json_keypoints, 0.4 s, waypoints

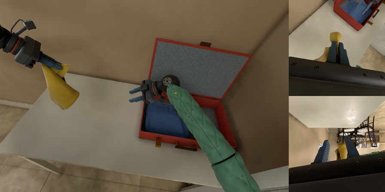R 771 -174 273, -18 79 -59, -92 -34 -17, 40. L 682 123 429, 42 -52 -74, -77 -63 0, 5. Base. Camera 357 -304 799, 64 10 -76, 30 -95 12
{"right": {"points": [792.7, -268.7, 344.1, 798.7, -164.2, 278.3, 743.5, -184.7, 267.8]}, "left": {"points": [630.7, 185.0, 517.6, 671.7, 114.6, 428.5, 691.3, 130.6, 428.5]}, "base": [0.0, 0.0, 0.000]}

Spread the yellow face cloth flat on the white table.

{"right": {"points": [789.2, -216.6, 329.4, 794.2, -104.1, 278.1, 737.4, -120.8, 270.7]}, "left": {"points": [644.3, 203.5, 517.4, 672.1, 127.3, 428.2, 692.2, 138.2, 428.2]}}
